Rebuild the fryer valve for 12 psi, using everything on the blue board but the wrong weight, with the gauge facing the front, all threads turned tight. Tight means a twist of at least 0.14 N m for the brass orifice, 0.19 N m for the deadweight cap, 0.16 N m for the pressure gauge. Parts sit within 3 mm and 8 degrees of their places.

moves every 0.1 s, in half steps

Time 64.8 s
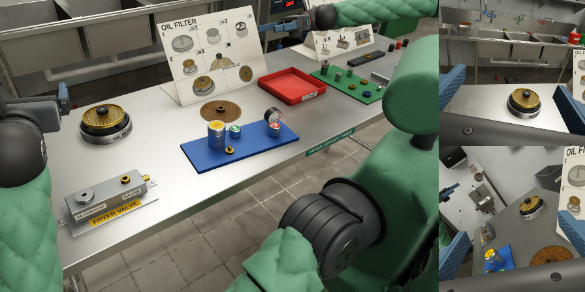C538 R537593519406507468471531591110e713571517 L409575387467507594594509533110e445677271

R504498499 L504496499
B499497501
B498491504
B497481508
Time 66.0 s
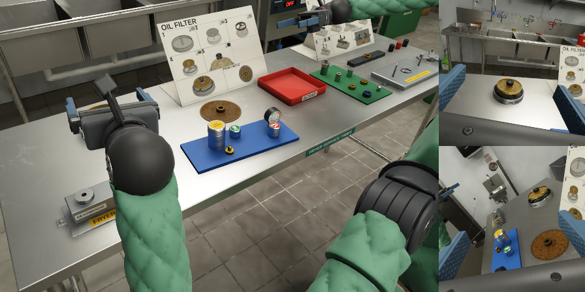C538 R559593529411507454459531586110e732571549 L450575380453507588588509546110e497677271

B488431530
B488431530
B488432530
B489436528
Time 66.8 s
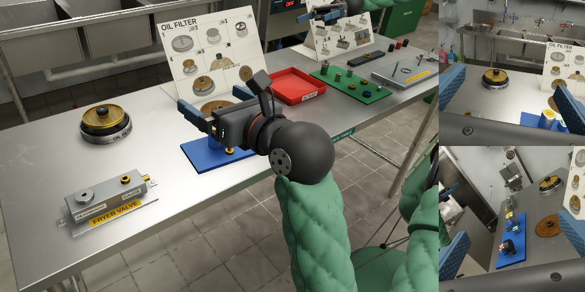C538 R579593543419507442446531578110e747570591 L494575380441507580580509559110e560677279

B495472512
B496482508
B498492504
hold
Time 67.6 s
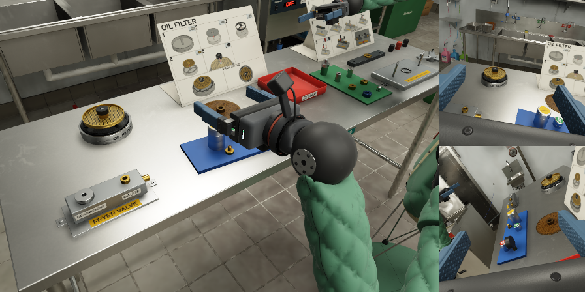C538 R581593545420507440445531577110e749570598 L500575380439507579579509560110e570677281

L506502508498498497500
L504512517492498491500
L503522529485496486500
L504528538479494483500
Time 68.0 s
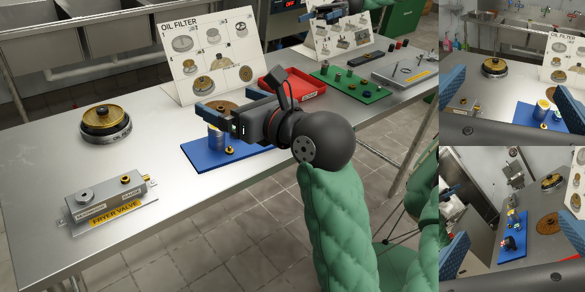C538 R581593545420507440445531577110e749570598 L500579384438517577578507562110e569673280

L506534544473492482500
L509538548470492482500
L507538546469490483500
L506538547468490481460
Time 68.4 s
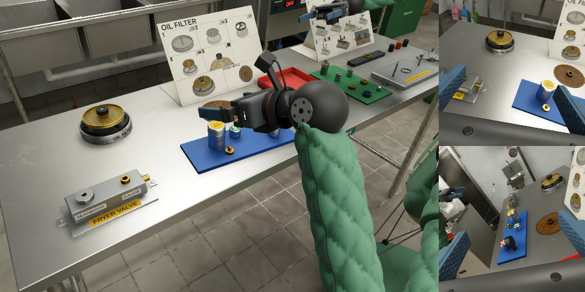C538 R581593545420507440445531577110e749571598 L500588394437541566576511565110e566659278

L506538547468490481460
L507536546469490483460
L509536545469490483460
L509536545468490481476
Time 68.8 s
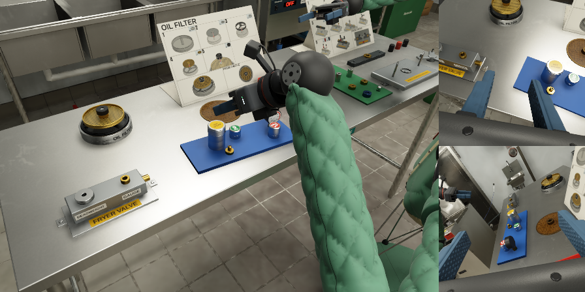C538 R581593545420507440445531577110e749570598 L501596403440563550573516567040e561639279

L509536545468490481500
L509536545469490483500
L510536542469488483500
L510534542469488483500
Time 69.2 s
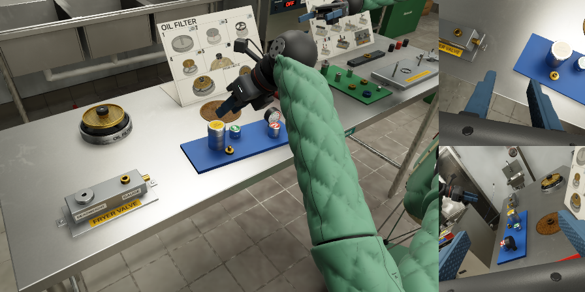C538 R581593545420507440445531577110e749570598 L502605413447580529570522568040e555617284

L509532545469488483500e467390557
L510534546471486483500
L510536549484482484500
L510532549500480486500
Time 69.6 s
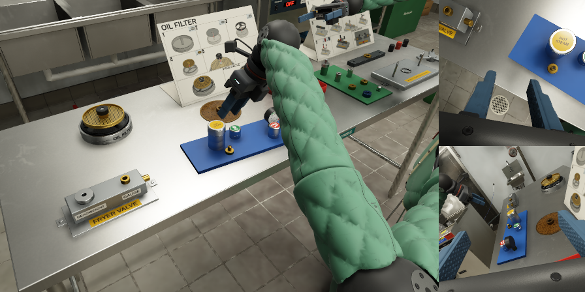C538 R581593545420507440445531577110e749570598 L504613423455589510564525572040e550597296

L511532551508480480500
L511532548508484473500
L512532550502488467500
L513532547498490465500
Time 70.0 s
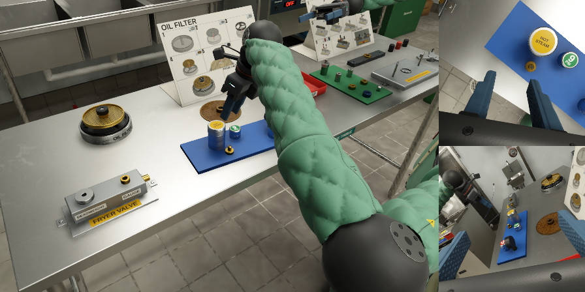C538 R582593545420507440445531577110e749570598 L505620433472596508559510580040e545588305

R503498501 L515534546495490465500e469464565
L514536539492490464500e468474563
L513534525491488470500
L510534515493488476500
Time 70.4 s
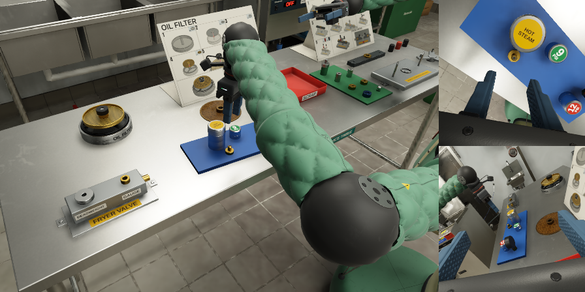C538 R581593545420507440445531577110e749570597 L508628440496600501553501584040e540582316

L507532507495492486500
L504526502498496494500
L504516499
hold
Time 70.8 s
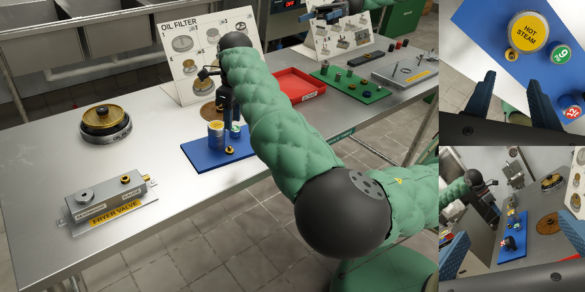C538 R582593545420507440445531577110e749571597 L508633441500600500551500586040e539582318

hold
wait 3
L503494498
hold
hold
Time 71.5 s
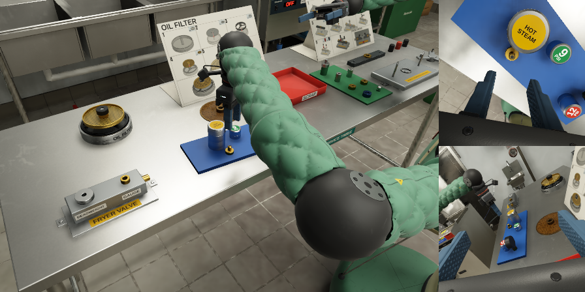C538 R582593545420507440445531577110e749571597 L508633441500600500551500586040e539582318

L503496501
hold
L503498501
L498512501
L494530502
L494558502e484520511
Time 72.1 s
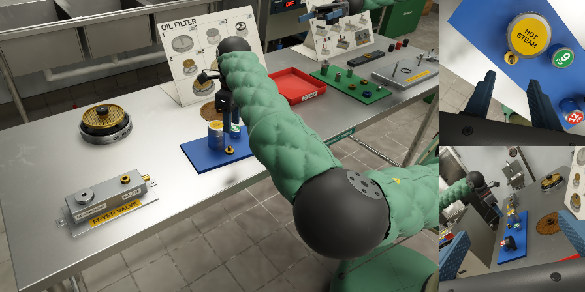C538 R582593545420507440445531577110e749571597 L507638441500600500551500586040e538582319

L498580501e481528508
L500588500e482526510
L503580501e484524511
L504558499
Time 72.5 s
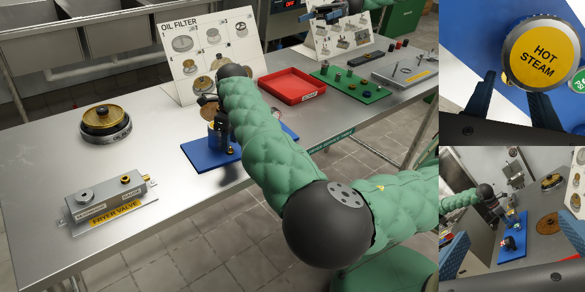C538 R581593545420507440445531577110e749571597 L507654442500600500551500586040e535588319

L503538498
L502518499
hold
L503498501
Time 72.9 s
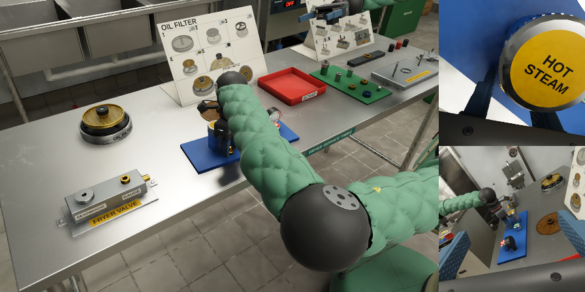C538 R582593545420507440445531577110e749570597 L507659442500600500551500586040e535590319

L503498501500500500460
hold
L502496499
hold
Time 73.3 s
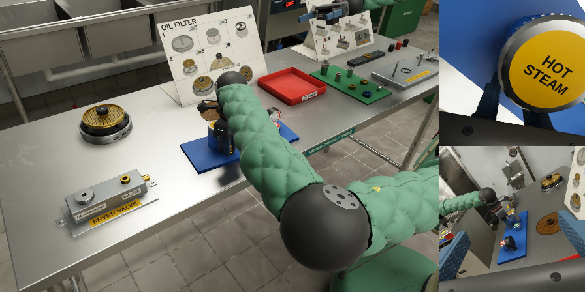C538 R581593545420507440445531577110e749571597 L507659442500600500551500586024e535590319

hold
L502488499
L502476499
L503462501
L504454499
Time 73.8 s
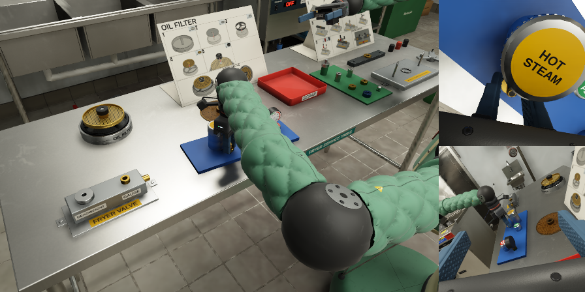C538 R581593545420507440445531577110e749571597 L507656441500600500551500586024e535589319

L503458501
L502470499e497494509
L502480499
hold
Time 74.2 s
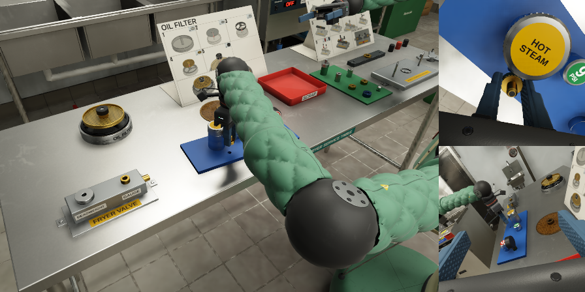C538 R582593545420507440445531577110e749571597 L507649441500600500551500586024e536587318

hold
hold
L503480501
L503458501
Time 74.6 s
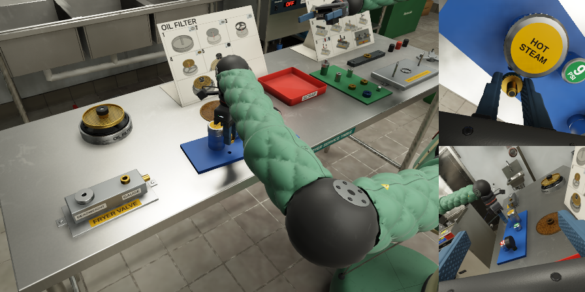C538 R581593545420507440445531577110e749571597 L507648441500600500551500586024e536587318

L502432499500498500500
L498416497500492500500e504476512
L482420488500480500500
L460436474498468501500
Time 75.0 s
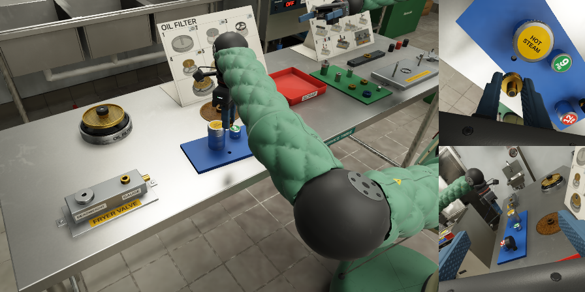C538 R582593545420507440445531577110e749570598 L504632440500600500543500590024e538582318

L437464458498462501500
L418482447500460500500e500510493
L407494443500460500500e495518493
L407498443500460500500e495514496
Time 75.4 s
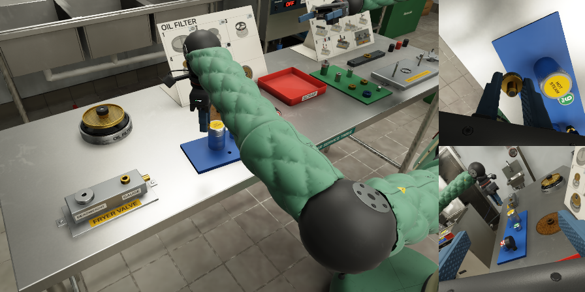C538 R581593545420507440445531577110e749570598 L487629429501600500515500599024e540584315

L409496442499460503500e496508501
L410496443499462503500e496502505
L411496445499462503500e492500513
L408494444498460501500e490500517
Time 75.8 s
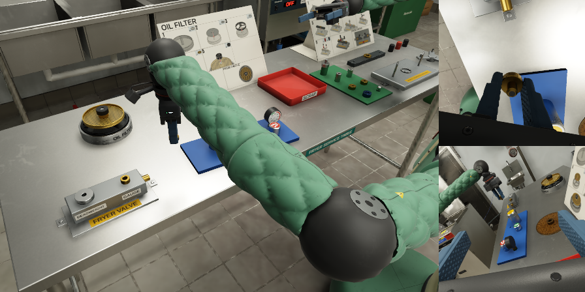C538 R582593545420507440445531577110e749570598 L467629417501600501486499599024e540586314

L408496444498460501500e488498521
L408496444498462501500e485496525
L407496443499462503500
L407494443499460503500
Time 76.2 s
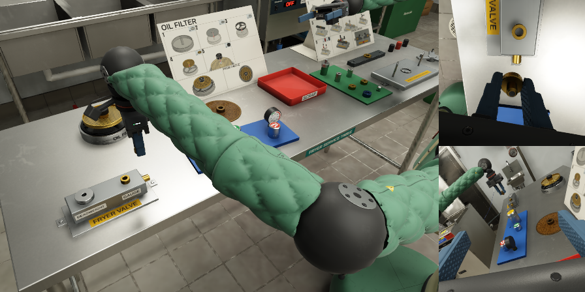C538 R581593545420507440445531577110e749570598 L447629405501600501459500591024e538586316

L407496443499460503500
L408494444498460501500e475494549
L409494446498462501500e471498556
L412500446498462501500e469500560
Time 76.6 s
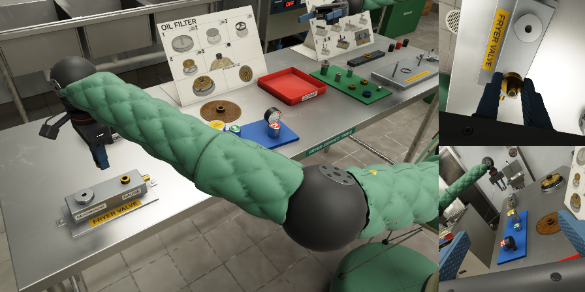C538 R581593545420507440445531577110e750571598 L427629393501600500434501575024e534585323

L430510458499464503500
L450522469499468503500
L474528484499480503500
L491528494498490501500
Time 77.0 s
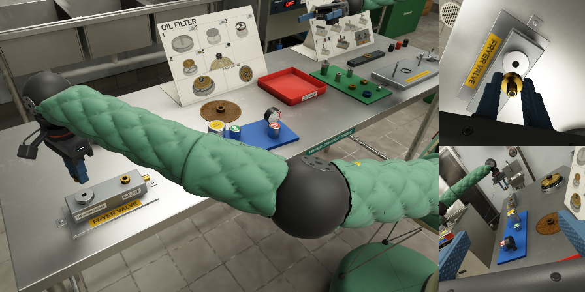C538 R581593545420507440445531577110e750571598 L417634387500600500421500561024e531586329

L499516498
L503502501
hold
hold
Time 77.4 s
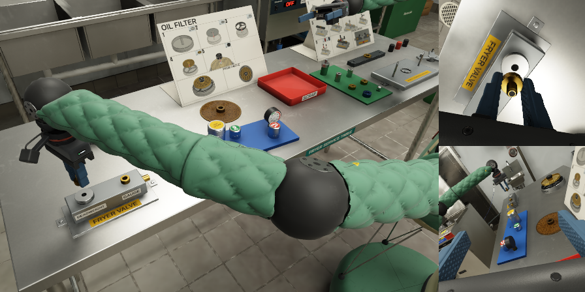C538 R581593545420507440445531577110e750571598 L417636387500600500421500561024e531586329

hold
hold
hold
L506494501
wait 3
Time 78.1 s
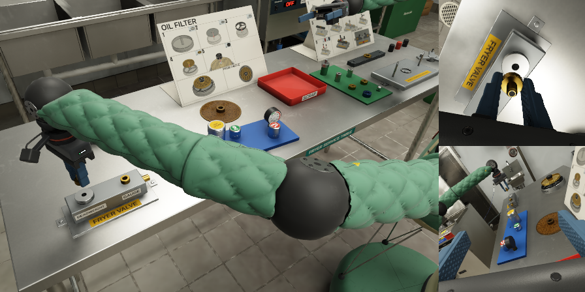C538 R581593545420507440445531577110e750571598 L417636387500600500421500561024e531586329

L501512502
L499526503501500502500
L497532502
L498526501
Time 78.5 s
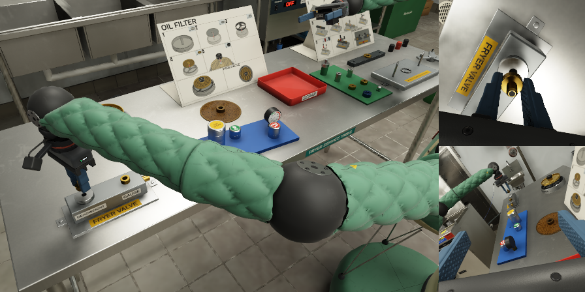C538 R581593545420507440445531577110e750571598 L416642387500600500421500561024e530588329

L501520502
L504514502
L506510501
L504510499e489514512
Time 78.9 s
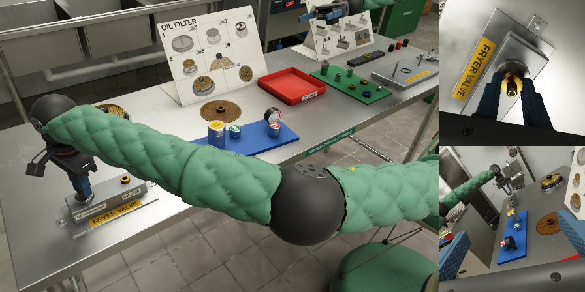C538 R581593545420507440445531577110e750571598 L417646388500600500421500561024e530589329

hold
hold
hold
hold
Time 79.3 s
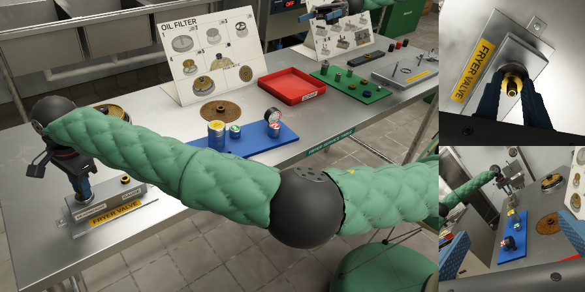C538 R581593545420507440445531577110e750571597 L416646387499600500421499561024e530590328

L506498501500544500500
L506498501500588500500
L506498501499608498500e487516514
L506498501500608500500
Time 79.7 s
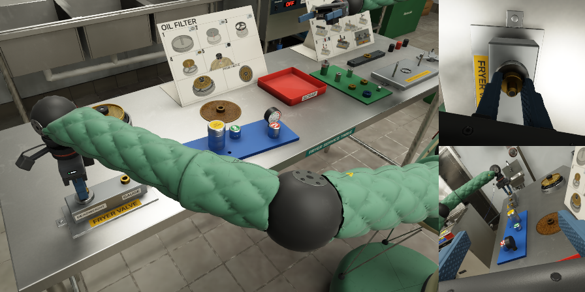C538 R581593545420507440445531577110e750571597 L416646387500600500469500595024e529591328

L506496501500610500500
L506496501500610500500e489514515
L506496501500610500500
L506496501500612500500
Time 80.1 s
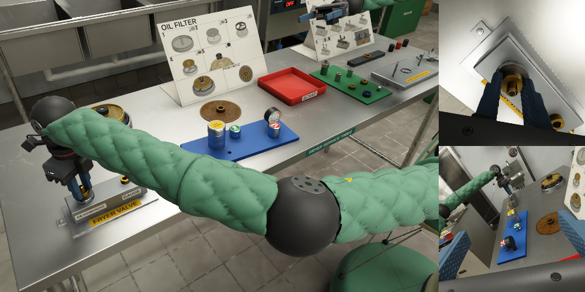C538 R581593545420507440445531577110e750571597 L416646387500600501536500593024e529594327

L506496501500612500500e487514514
L506496501500612500500
L506496501500608500500
L506496501500610500500e489512515
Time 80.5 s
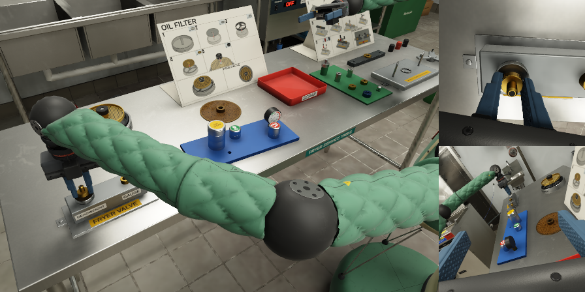C538 R581593545420507440445531577110e750571597 L416646387500600500595500531024e528595327

L506496501500612500500
L506496501500612500500
L506496501500608500500e490510514
L506496501500610500500e493498517
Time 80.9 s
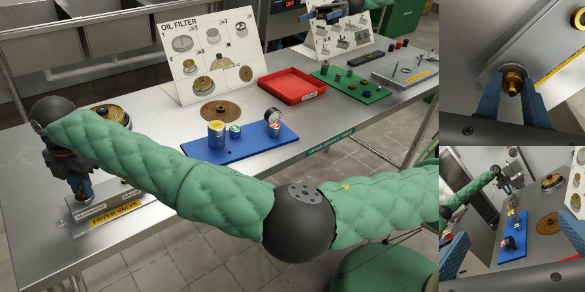C538 R581593545420507440445531577110e750571598 L416646387500600500589500454024e528597327

L506496501500610500500
L506496501500612500500
L506494501500612500500
L506494501500612500500
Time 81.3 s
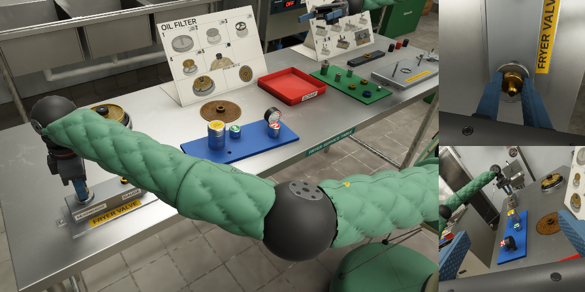C538 R581593545420507440445531577110e750571598 L416647387500600500528500404024e528596327

L506494501500610500500e489514512
L506494501500602500513
L506494501500566500500
L504494499500528500500
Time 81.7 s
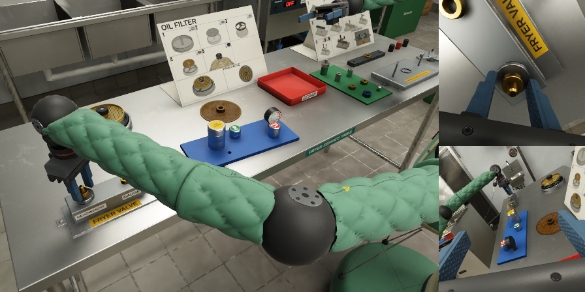C538 R582593545420507440445531577110e750571598 L417646388500600500470500405037e528598326

hold
L502498499500492500500
L503498501500454500500e496480522
L503496501500412500500
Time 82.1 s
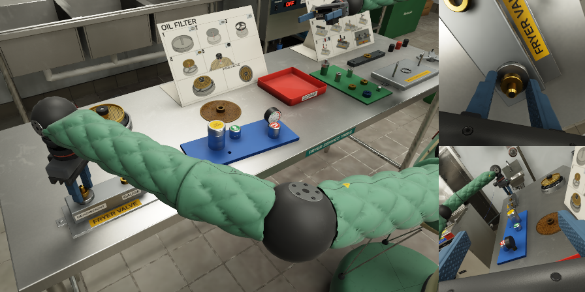C538 R581593545420507440445531577110e750571598 L416647387500600500491500400037e528596327

L506492501500388500500
L506494501500388500500
L503494501500388500500e494494519
L502496499500386500500
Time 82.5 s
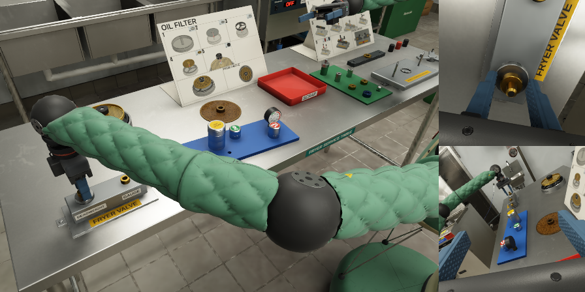C538 R581593545420507440445531577110e750571598 L417646388501600500567500426037e529592328

L502498499500388500500
L503494501498386501500e495490521
L506492501498386501500
L506494501500386500500
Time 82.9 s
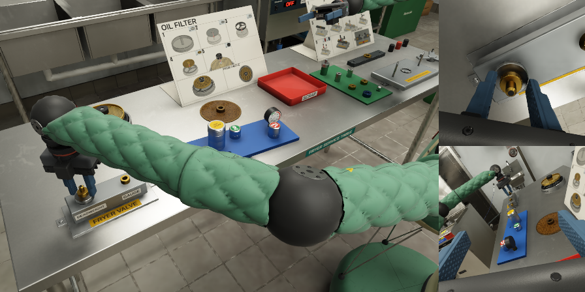C538 R581593545420507440445531577110e750571598 L417646387501600500600499500037e529590329

L503496501501388502500e494492519
L503496501500386500500
L503496501500386500500e495492521
L503494501498386501500
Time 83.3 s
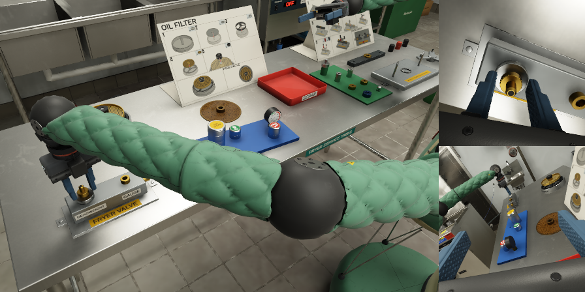C538 R581593545420507440445531577110e750571597 L416646388500600500568499573037e530587330

L504496499500388500500
L504494499500388500500e495490521
L504494499500388500500
L503496501498386501500
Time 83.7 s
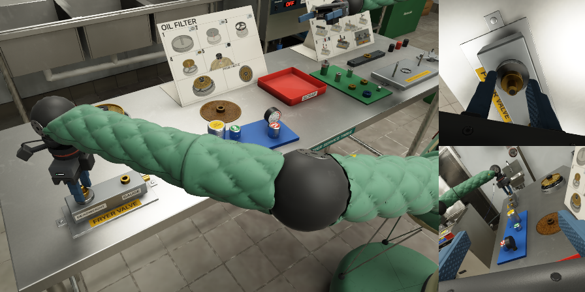C538 R581593545420507440445531577110e750571598 L417646387500600501493499600037e531584331

L503496501498388501500e494488526
L503494501500386500500
L503496498500386500500
L503494501500386500500e495484528
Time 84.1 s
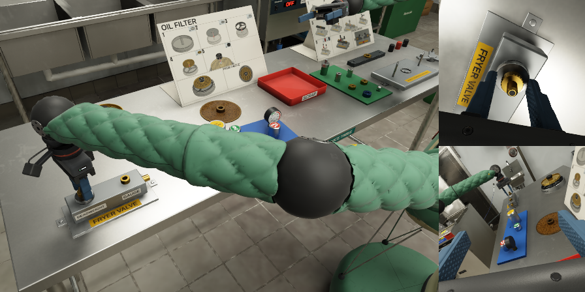C538 R581593545420507440445531577110e750571597 L416646388500600500429500570037e532580333

L504496499500384500500
L504496499500386500500
L503494501498386501500e495482535
L503494501500386500500
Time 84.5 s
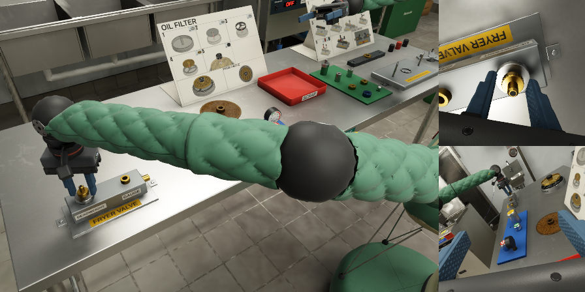C538 R581593545420507440445531577110e750571598 L416647388500600500401500485037e532575336

L503494501500386500500
L503494501500392500500e493484536
L504494499500430500500
L504496499500474500500
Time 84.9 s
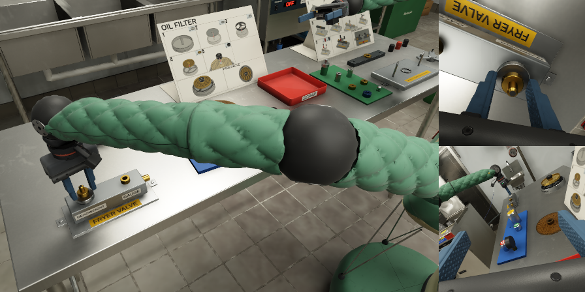C538 R581593545420507440445531577110e750570598 L417646388500600500428500430037e533571340

hold
L503496501500500500463
hold
hold
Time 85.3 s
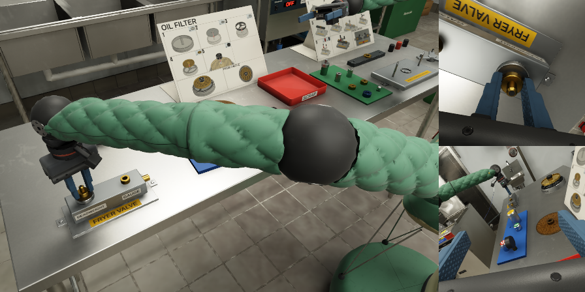C538 R581593545420507440445531577110e750570598 L416646387500600500429500430025e533571340

hold
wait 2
L504496499500546500500
L506496501500592500500
L506496501500614500500e485534493
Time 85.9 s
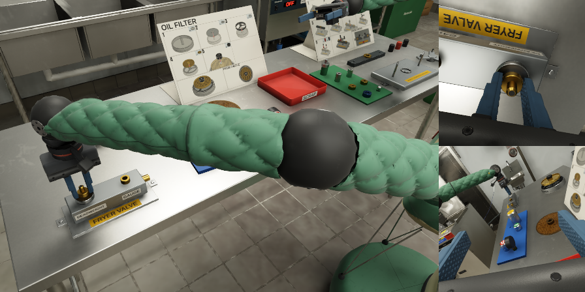C538 R581593545420507440445531577110e750570598 L416646387500600500411500455024e533572339

L506496501500616500500
L506496501500614500500
L506496501500614500500e486532500
L506496501500616500500
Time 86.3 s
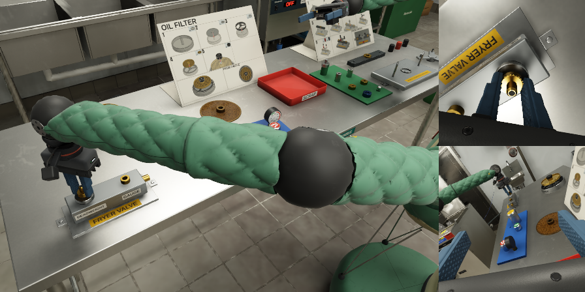C538 R581593545420507440445531577110e750571597 L416646387500600500403500526024e532578335

L506496501500614500500
L506496501502616499500
L506496501502616499500e484530501
L506496501500616500500
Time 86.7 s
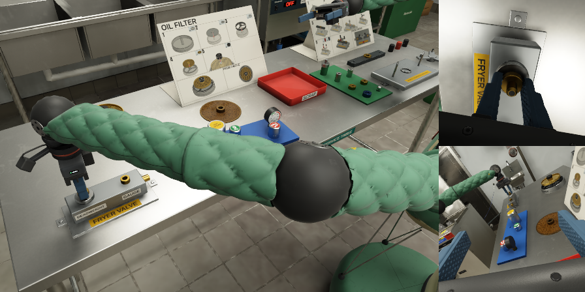C538 R581593545420507440445531577110e750571597 L416646387500600500463500593024e531582332

L506496501500614500500
L506496501502614499500e487524509
L506496501502614499500
L506496501500616500500
